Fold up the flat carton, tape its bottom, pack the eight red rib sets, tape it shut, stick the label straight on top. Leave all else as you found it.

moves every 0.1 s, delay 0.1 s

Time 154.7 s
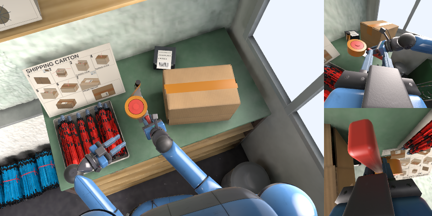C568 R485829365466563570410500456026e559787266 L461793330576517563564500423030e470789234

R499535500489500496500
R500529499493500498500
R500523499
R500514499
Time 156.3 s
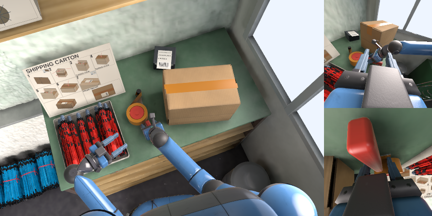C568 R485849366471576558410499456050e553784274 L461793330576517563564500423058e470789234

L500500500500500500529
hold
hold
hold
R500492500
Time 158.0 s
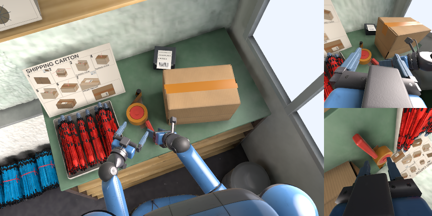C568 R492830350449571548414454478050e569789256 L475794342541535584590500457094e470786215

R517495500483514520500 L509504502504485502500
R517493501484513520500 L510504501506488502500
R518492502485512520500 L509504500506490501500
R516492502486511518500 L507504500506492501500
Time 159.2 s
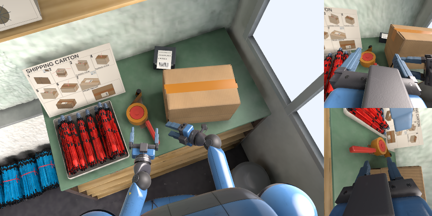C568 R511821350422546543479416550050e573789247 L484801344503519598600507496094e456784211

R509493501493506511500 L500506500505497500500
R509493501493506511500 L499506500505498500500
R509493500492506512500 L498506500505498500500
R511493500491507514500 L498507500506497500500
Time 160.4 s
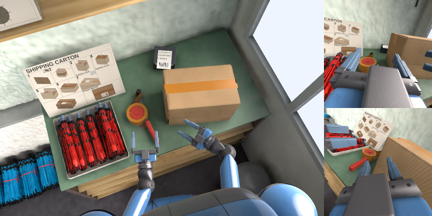C568 R525812350419513558545450574050e572788238 L483811343497488599600505504094e456786217

hold
hold
R500498499
R500498498
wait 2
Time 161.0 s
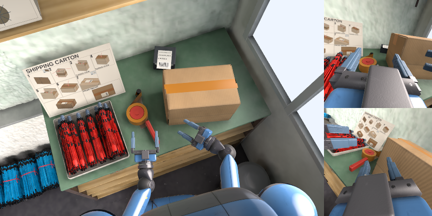C568 R525811350419513558545450574050e572788238 L483811343497488599600505504094e456786217

hold
B500501495
B502503481
B506506465
B509508451
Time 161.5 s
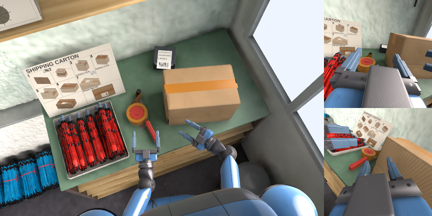C568 R528811350421513560547450573050e572788237 L486811344499488599600505501094e456786219

B510509442
B510510438
B510510439
B509509447
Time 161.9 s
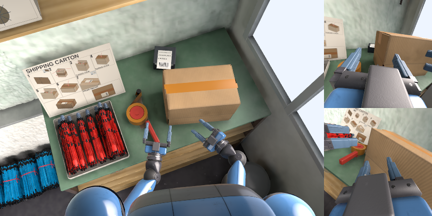C568 R545812351432513572559450564050e569788232 L502811353516488598599504484094e451786234

B507506460
B504504476
R500500500
L500499499
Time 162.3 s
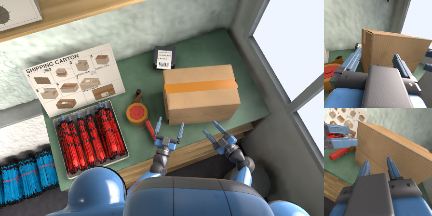C568 R557812350442513580566450556050e566788229 L515811357528488595596504472094e450786246

hold
hold
hold
hold
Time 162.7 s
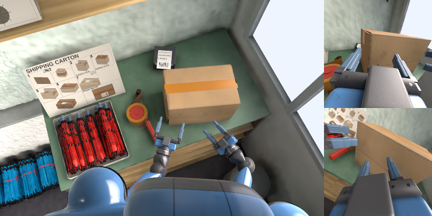C568 R557812350442513580566450556050e566788229 L515810357528488595596505472094e449786246

R521499510499504511540 L499500502
R544498519498507521540 L497500503
R554499518497509524540 L496501503
R553499515497509524540 L496501502
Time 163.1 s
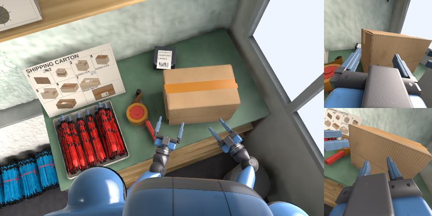C568 R566811354445504583576462553050e567789234 L514810358528488595596504472094e450786246

R542499522498507522540 L502500503499501500500
R528498528499504519527 L508499504499502500500
R513499520499502511500 L507499503
R503500507499501504500
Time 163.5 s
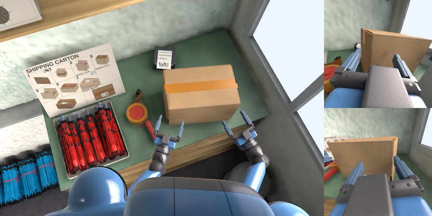C568 R585811363454489588589492545090e574789247 L515811359530489595595504470094e451786246

R500499500
hold
hold
hold
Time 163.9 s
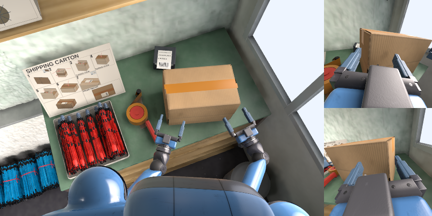C568 R586811365456489589590496544094e574789249 L516811359530489595595504470094e451787247

hold
hold
hold
L499500500
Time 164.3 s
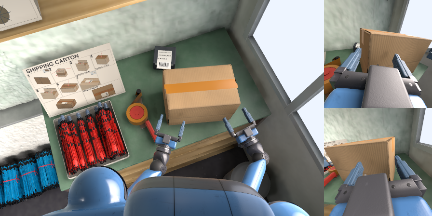C568 R586811365456489589590496544094e574789248 L516811359530489595595504470094e451787247

L499500501
R500500500
hold
hold
R497504510 L501504509
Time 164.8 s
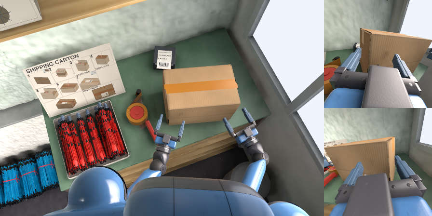C568 R586811365456489589590496544094e574789249 L516811360530489595595504470094e451787247

R493508519 L502508519
R492509522500499500500 L503509522
R493508520 L503508520
R491505511 L507505512
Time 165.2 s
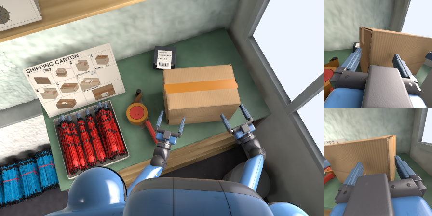C568 R584813371455488589589496545094e577788255 L517814366530489595595504470094e456788251

R488500502499500500500 L510500505
R488494501496500499500 L508493504497500500500
R490488504494501499500 L505488507494500500500
R491488504493500499500 L505487508493501500500
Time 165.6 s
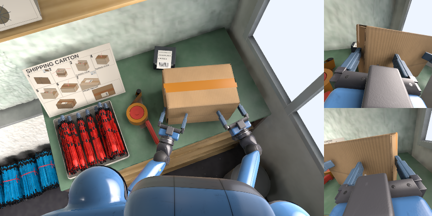C568 R580814375456491589590497544094e576788256 L519814370529491595596504471094e459789255

R492489505493499499500 L506488507493502500500
R492489505494499500500 L505488508493503499500
R492489505494499500500 L505487508494503499500
R492489504494499500500 L505487506495503500500
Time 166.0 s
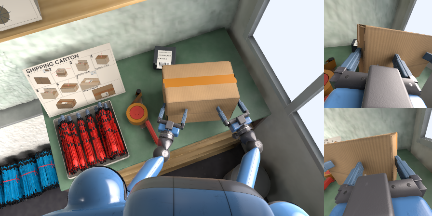C568 R580809378458501591591500542094e575788253 L519809374529502596596499471094e458788253

R492489504494499500500 L505487506495503500500
R492491504495498500500 L505489505496503500500
R493493503497498500500 L506491504497503500500
R494495502497499500500 L507492504497503500500
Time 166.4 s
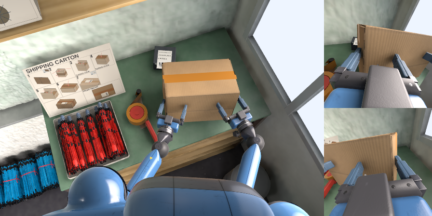C568 R579805380459509591591504541094e575788253 L518805376530510595595496470094e459788253

R494495502496499500500 L506492504497503499500
R492493503495498500500 L504490505496502499500
R492491504494498500500 L504489506495502499500
R492491505493498500500 L505488507494503499500
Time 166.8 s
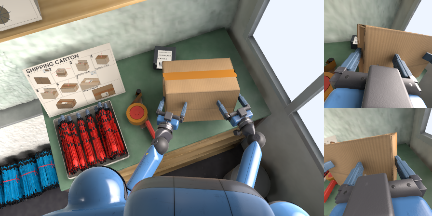C568 R579802381460515590591506540094e575788253 L518803378531516594595494470094e460789254

R493490505493498500500 L505488508494503499500
R493487508488499499500 L506485512489503499500
R493483512482500499500 L506482517482504499500
R494484514479500500500 L507481520480505498500
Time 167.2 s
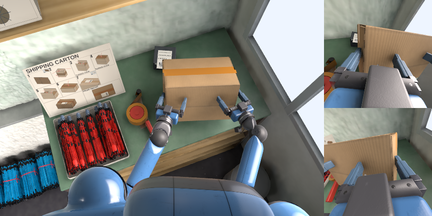C568 R579797384461528588592511537094e576788257 L518798382532529590595489470094e462789259

R495488514478500501500 L509485519479505498500
R497491513477500501500 L510489518478505499500
R498494511478500501500 L511493516478505499500
R499498509478500501500 L512497514479505498500
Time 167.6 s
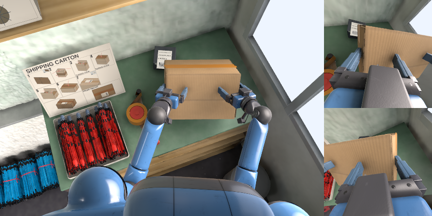C568 R579792390465556575594522528094e579783273 L519792391535556575594479472094e470788277

R500502507478500502500 L513500512479505498500
R500506505478500502500 L514505509478505499500
R501510503478500502500 L515509507478505499500
R503515500478501503500 L516513505478505498500
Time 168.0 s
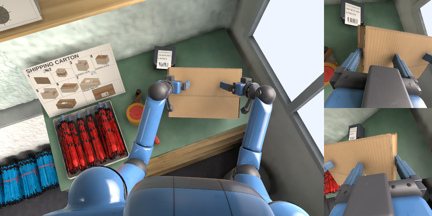C568 R582792393467575557594529517094e583775289 L521793396537575554593471476094e477781298

R504519498478501503500 L517517503478504498500
R505523495478501504500 L518522499479504499500
R505526492479501504500 L519524496479504499500
R502518493486500503500 L515517495486503498500
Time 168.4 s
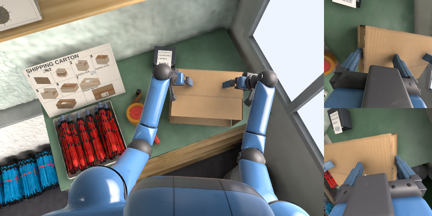C568 R586800393467589530594534502094e586765302 L526800398537590524593466484094e481772314

L510505496495502497500
R494500498499499502500
R493500498
hold
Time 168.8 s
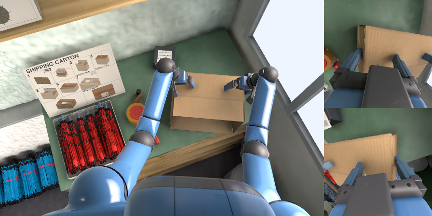C568 R589806391466593515593535495094e588761306 L528806398536593508593465486094e483768319

R495500500 L506502498
R503497500 L498499499
R512492499 L489493499
R515478498 L485479500
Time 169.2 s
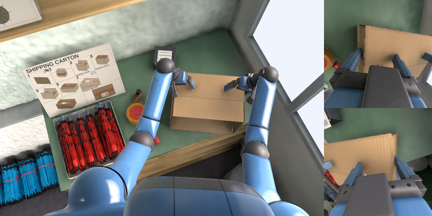C568 R589806391465592515593536495094e588760306 L528805397537593508592464486094e482768318

R511465496 L489465500
R510462491503501500500 L493468500
R512468483506503500500 L496479500
R513475476508504500500 L498489500
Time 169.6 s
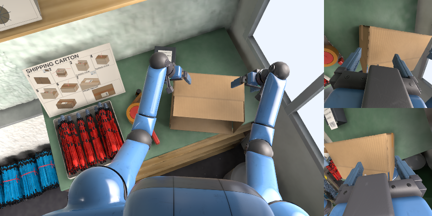C568 R595793389464592517593537496094e592759306 L523794398539592508592463486094e480767320

R513479472510504499500 L500497498
R509487479507503499500 L499504482506498502500
R504496491 L497508463513497504500
L495509451516497504500
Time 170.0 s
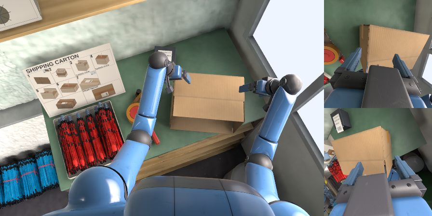C568 R600784379467589530593536495094e592768296 L523792395538592511592464486094e480770317

L494508446516497503500
L494507444516498503500
L494508444516498503500
L493514447517496504500
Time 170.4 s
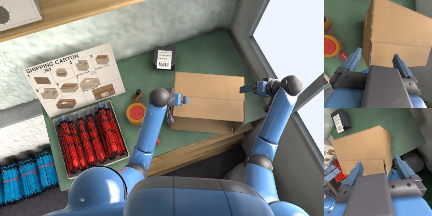C568 R600784379467589530593536495094e593768296 L520795372532588535595473482094e475785288

R500499499501500500500 L492522452518494506500
L493533465519494507500
R500500500 L494545482520495508500
L493550499520494509500
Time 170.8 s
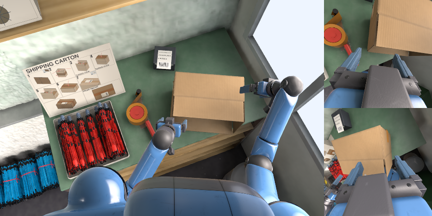C568 R600783378467589531593536495094e593769295 L516805352521577561598486484094e459789256

L492546511519494508500
L494530511513496504500
L498512505
L500502500
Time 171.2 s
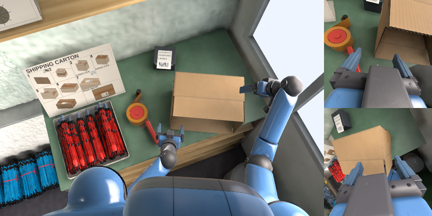C568 R600784379467589531593536495094e592769295 L513824354508559580599500490094e452787250

hold
hold
hold
R499490498503501500500 L499500514507500500460
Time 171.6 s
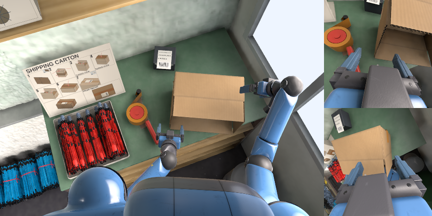C568 R600783378467589531593536495094e592769295 L513824354508559580600499490094e452787250

R499480496507503500500 L500501527515500499460
R500477494508503500500 L500500529518500498460
R500479494507503500500 L500499527518500498464
R500482496506502500500 L501497524519500499500
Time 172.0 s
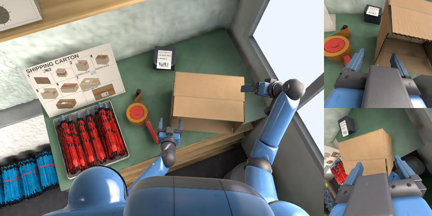C568 R600777377468586539593536495094e592770293 L513824363509543590600500490072e454788252

R500486497505501500500 L502495522520500499500
R500488497504502500500 L502495521519500498500
R500489498504502501500 L502496519517500498500
R500493499 L502497512511500499500
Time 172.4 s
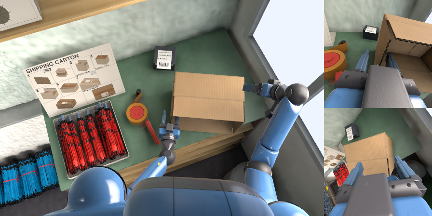C568 R600770375470583547593536495094e592772291 L514823373510516598600500490050e460789257

R500497499501500500500
L500499500501500500500
R499500499
hold
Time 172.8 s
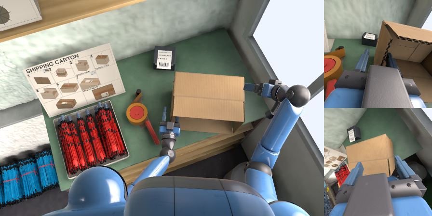C568 R600768375470581550593537495094e592772291 L515822376510506599600500490050e462789260

L500499500500500500460
L500499500500500500460
L500500499500500500460
hold
hold
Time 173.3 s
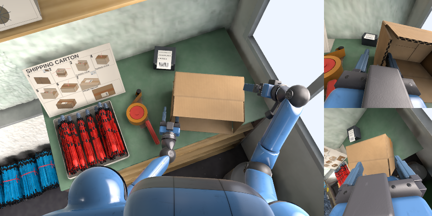C568 R600768375470582550593537495094e592772291 L515822376510506599600500490049e462789260

L499500500500500500465
hold
L500500500
hold
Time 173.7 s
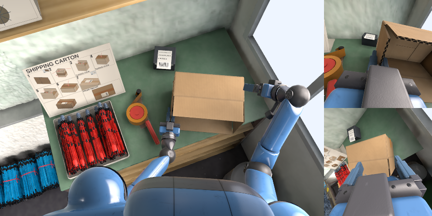C568 R600768375470581550593537495094e592772291 L514822376510506599600500490010e462789260

L500499500
hold
hold
L499491502495500499500
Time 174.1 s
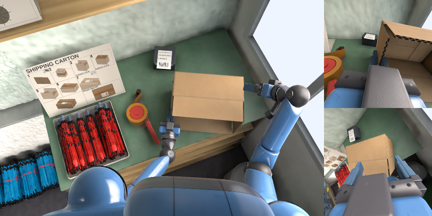C568 R600768375470582550593537495094e592772291 L514822376510506599600501490007e462789260

L498483503491500500500
L498480502490501500500
L499479502490501499500
L500480504491500499500
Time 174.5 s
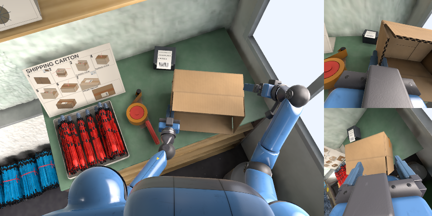C568 R600768375470581550593537495094e592772291 L514816377510520597599501489007e460789258

L500483505491500499500
L500484505490501499500
L499483506490501499500
L499482509486500500500
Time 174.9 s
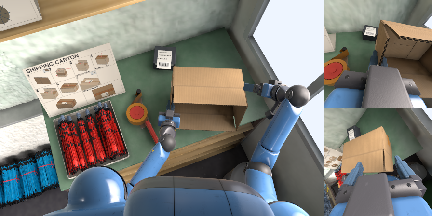C568 R600768375470581550593537495094e592772291 L514808379511536592599500488007e462789259

L500482512481501501500
L501483515479502501500
L502487516479501501500
L502491517479501501500
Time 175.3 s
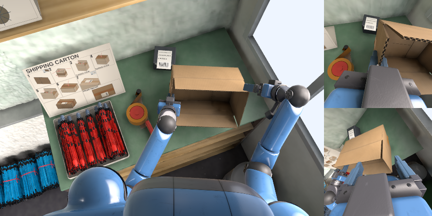C568 R600768375470581550593537495094e592772291 L514801385511563577599500486007e469789271

L502495517479501502500
L502498517479501502500
L502501517479501502500
L502504517478501503500
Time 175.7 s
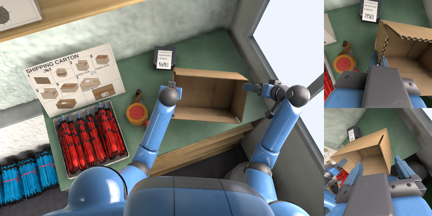C568 R600768375470582550593537495094e592772291 L515800393509585551599499485007e479783293

L502508516478501503500
L503513515479501503500
L503517514480501503500
L503518511483501503500
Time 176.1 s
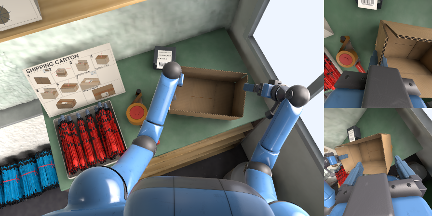C568 R600768375470582550593537495094e592772291 L516805400504598519599499483007e485770315

L503518508486501502500
L502517506487501502500
L501510503492501501500
hold
